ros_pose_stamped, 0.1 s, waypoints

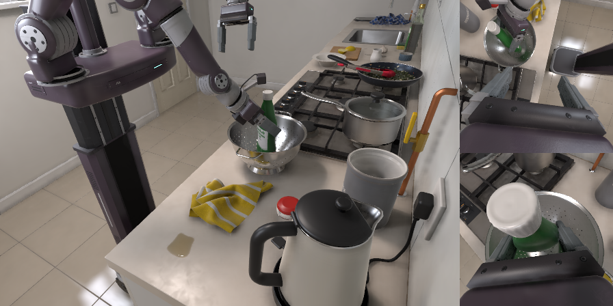R 535 98 143, 48 52 -71, 74 -68 1, 77. L 370 208 332, 13 -39 -91, -99 -4 -13, 94. Camera 824 -604 553, -44 71 -56, 87 49 -6
right_pose: {position: {x: 0.5350, y: 0.0978, z: 0.1431}, orientation: {x: -0.845, y: -0.372, z: -0.352, w: 0.152}}
right_gripper: {position: 0.0772}
left_pose: {position: {x: 0.3699, y: 0.2082, z: 0.3319}, orientation: {x: 0.696, y: -0.686, z: 0.189, w: 0.095}}
left_gripper: {position: 0.0940}

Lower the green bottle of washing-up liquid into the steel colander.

right_pose: {position: {x: 0.5348, y: 0.0978, z: 0.1431}, orientation: {x: -0.846, y: -0.373, z: -0.351, w: 0.149}}
right_gripper: {position: 0.0673}
left_pose: {position: {x: 0.3703, y: 0.2081, z: 0.3322}, orientation: {x: 0.696, y: -0.687, z: 0.189, w: 0.095}}
